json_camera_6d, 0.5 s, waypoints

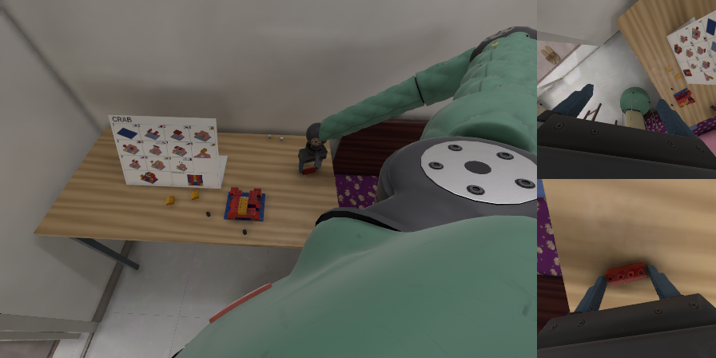R 186 -49 1025, 0 58 81, -96 23 -17, 73. L -676 -64 333, 0 58 81, 78 -51 37, 110. Head -39 54. Camera 1552, 0 -58 -82
{"right": {"position": [0.186, -0.049, 1.025], "rotation": [0.281, 0.782, -0.556, -0.960, 0.226, -0.167], "gripper": 0.073}, "left": {"position": [-0.676, -0.064, 0.333], "rotation": [-0.631, -0.634, 0.448, 0.776, -0.512, 0.368], "gripper": 0.110}, "head": [-0.683, 0.949]}

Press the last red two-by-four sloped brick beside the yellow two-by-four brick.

{"right": {"position": [0.187, -0.045, 1.030], "rotation": [0.281, 0.782, -0.556, -0.960, 0.226, -0.167], "gripper": 0.073}, "left": {"position": [-0.676, -0.064, 0.332], "rotation": [-0.631, -0.634, 0.448, 0.776, -0.513, 0.368], "gripper": 0.110}, "head": [-0.681, 0.949]}
